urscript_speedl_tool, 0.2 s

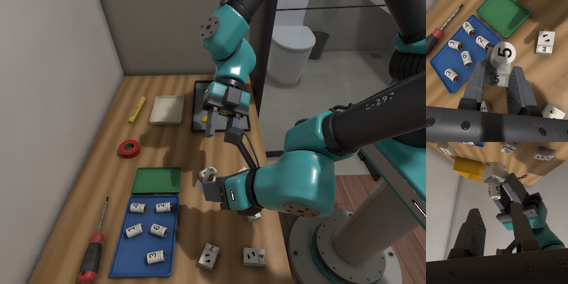R 9 366 371, -20 52 -83, 92 39 2, 35. L -1 421 266, -70 61 37, 68 43 59, 29. Camera 552, -1 73 69, 100 2 0

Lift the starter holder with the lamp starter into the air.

speedl(in_tool([0.000, 0.000, 0.096, -0.13, 0.05, -0.43]), a=5) # right
rq_move(161) # right
speedl(in_tool([0.030, 0.013, -0.031, -0.17, 0.09, 0.49]), a=5) # left
rq_move(255) # left
